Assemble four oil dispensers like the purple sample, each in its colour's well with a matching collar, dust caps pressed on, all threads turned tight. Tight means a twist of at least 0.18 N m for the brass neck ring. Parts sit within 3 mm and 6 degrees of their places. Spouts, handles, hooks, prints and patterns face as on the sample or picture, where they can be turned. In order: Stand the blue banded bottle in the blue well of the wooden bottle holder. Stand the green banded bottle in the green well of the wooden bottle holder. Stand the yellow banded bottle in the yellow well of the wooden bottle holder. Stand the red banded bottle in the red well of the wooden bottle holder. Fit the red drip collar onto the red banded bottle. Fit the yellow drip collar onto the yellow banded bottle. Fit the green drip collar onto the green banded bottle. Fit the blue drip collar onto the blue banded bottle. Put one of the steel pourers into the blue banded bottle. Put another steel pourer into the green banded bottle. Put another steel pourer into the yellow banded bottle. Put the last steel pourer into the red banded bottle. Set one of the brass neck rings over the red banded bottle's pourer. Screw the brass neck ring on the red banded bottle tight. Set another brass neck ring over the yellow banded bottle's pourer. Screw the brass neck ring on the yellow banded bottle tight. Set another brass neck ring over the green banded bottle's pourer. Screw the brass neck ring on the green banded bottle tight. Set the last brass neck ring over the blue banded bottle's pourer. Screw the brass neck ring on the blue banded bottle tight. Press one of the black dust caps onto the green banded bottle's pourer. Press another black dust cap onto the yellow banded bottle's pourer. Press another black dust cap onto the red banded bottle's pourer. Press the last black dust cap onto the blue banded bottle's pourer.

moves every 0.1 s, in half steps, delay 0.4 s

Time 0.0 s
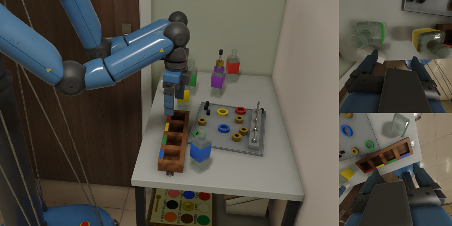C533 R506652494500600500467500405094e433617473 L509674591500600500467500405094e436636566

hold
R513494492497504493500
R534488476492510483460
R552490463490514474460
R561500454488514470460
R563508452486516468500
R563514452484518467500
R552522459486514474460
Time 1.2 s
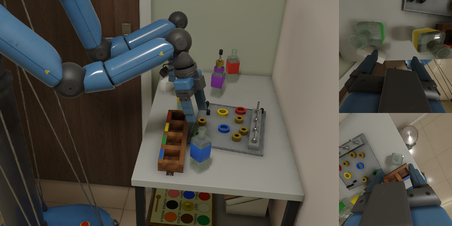C533 R525653481530594483451500413063e433618471 L509674591500600500467500405094e436636566

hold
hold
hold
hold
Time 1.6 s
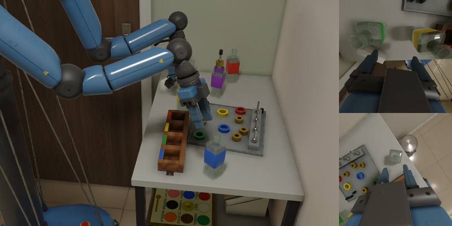C533 R529657477536591478448500415042e432619470 L509674591500600500467500405094e436636566

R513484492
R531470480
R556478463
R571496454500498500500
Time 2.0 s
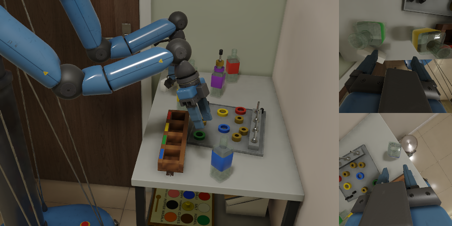C533 R529657478536591478448500415042e432619470 L509674591500600500467500405094e436636566

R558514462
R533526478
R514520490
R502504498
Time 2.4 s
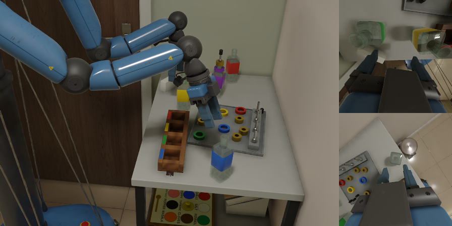C533 R538653472536591478448500414042e438614469 L509674591500600500467500405094e436636566

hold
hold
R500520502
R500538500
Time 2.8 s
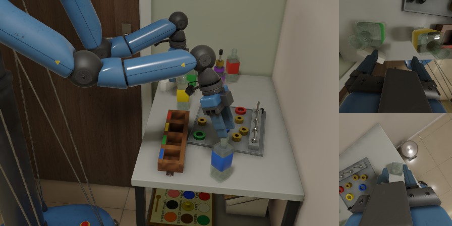C533 R545657467536591478449500414042e445607467 L510674591500600500467500406094e436636566

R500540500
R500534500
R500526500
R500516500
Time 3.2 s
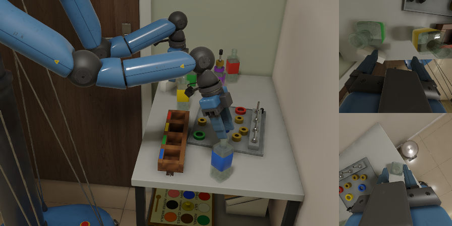C533 R545660468536591478449500414042e445607467 L509674591500600500467500405094e436636566

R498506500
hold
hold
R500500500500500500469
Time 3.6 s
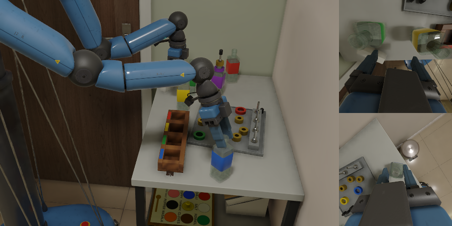C533 R545667468536591478449500414042e445607467 L509674591500600500467500405094e436636566

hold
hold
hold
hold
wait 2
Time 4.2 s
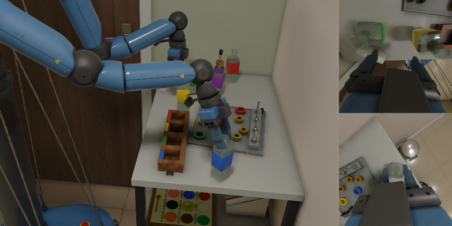C533 R545668468536591478449500414042e445607467 L509674591500600500467500405094e436636566

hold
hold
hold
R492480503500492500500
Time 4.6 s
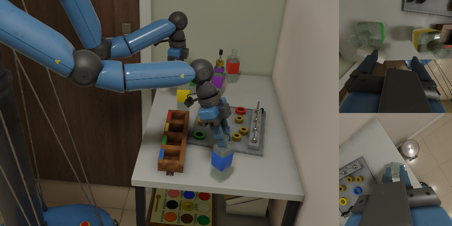C533 R545668468536591478449500414024e445607467 L509674591500600500467500405094e436636566

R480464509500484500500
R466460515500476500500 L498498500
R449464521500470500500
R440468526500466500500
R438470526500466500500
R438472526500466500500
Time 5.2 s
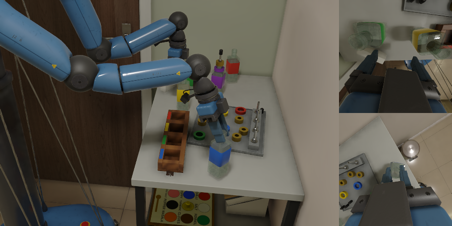C533 R542663469538591482456500410024e442611467 L510674591500600500467500405094e436636566

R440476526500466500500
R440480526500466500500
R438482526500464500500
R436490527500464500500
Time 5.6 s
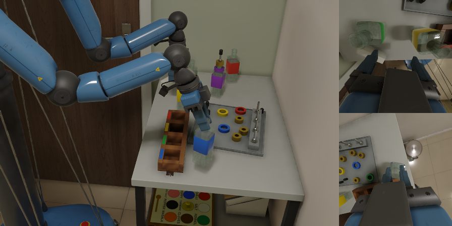C533 R529656474541591492481500402024e430622465 L509674591500600500467500405094e436636566

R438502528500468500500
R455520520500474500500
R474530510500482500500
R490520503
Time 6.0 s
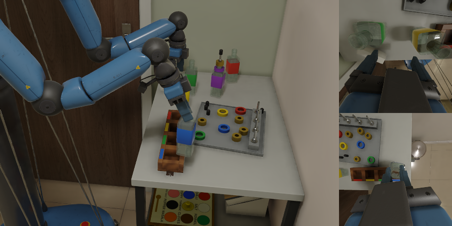C533 R515652480542591504508500400024e419629464 L509674591500600500467500405094e436636566

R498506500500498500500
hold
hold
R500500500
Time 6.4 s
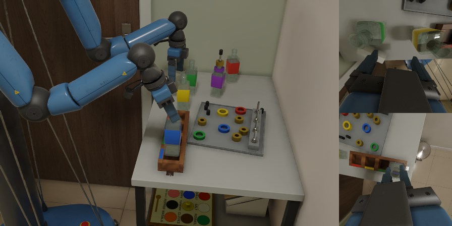C533 R506656484541591511525500403024e410633463 L509674591500600500467500406094e436636566

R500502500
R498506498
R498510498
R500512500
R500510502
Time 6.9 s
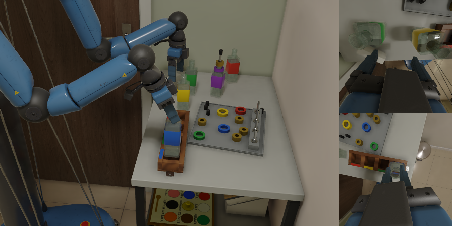C533 R507657484541591511525500403024e410633462 L509674591500600500467500405094e436636566

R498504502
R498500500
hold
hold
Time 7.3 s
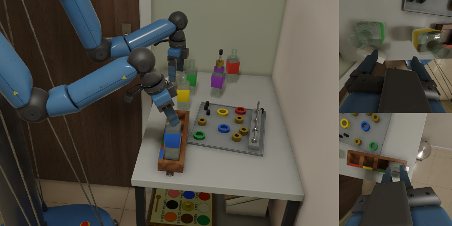C533 R507659484541591511525500403024e409633462 L509674591500600500467500405094e436636566

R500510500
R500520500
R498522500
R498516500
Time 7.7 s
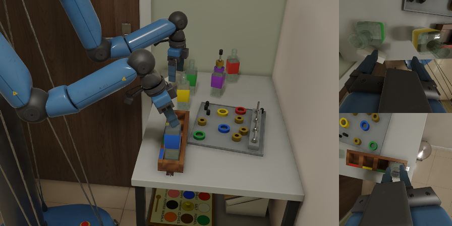C533 R506660484541591511525500403024e408634462 L509674591500600500467500405094e436636566

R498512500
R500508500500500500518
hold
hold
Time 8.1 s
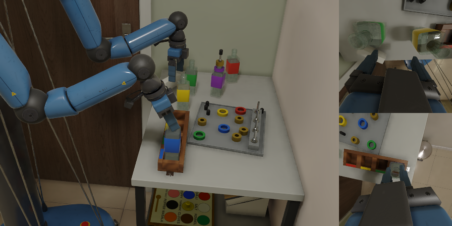C533 R506664484541591511525500403024e407634462 L509674591500600500467500405094e436636566

hold
hold
hold
hold
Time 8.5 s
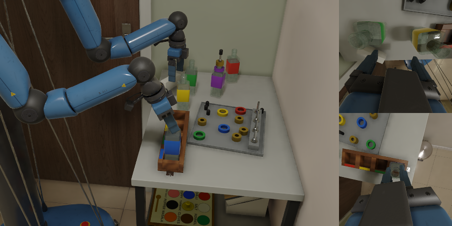C533 R507666484541591511525500403028e407634462 L509674591500600500467500405094e436636566

hold
R494470497500502498500 L502474500497502492500
R487440492501502496500 L506448501494504483479
R465438477501504494500 L513430506491504477500
R443452458501504492500 L521420511490504474460
R446464436501504490500 L533430521490504474460
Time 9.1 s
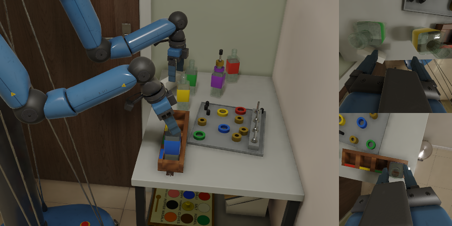C533 R506665484541591511525500403042e407634462 L509674591501600500467500406094e436636566

R461474416503504490500 L544450531490504474460
R482478402503504492500 L555476540490504474460
R496478398501504492500 L561498543491504477472
R504476398501506490500 L544516530494504483500
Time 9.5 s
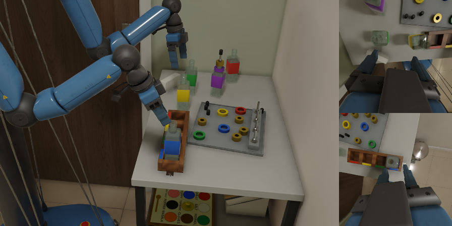C533 R498652477546588510523500403042e401636460 L514658593519598493464500407092e436636568

R508476398501506490500 L524524518495502489500
R511476396501504490500 L507518505
R511476394501504490500 L500504500500500498500
R511474394499506490500
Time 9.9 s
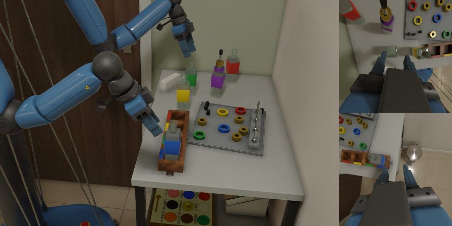C533 R494647455553584511520500402042e394638455 L525654601536592485461500408043e441633574

R515476397499506490500
R516478401501504490500
R513476407501504492500
R511480425499504494500
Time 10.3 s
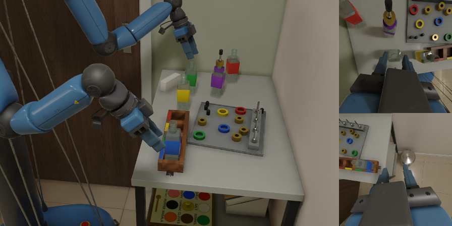C533 R496642432560580510516500401042e397637449 L527657602539591483460500408042e441633575

R505488448499504496500
R502494474500502498500
hold
R500498500
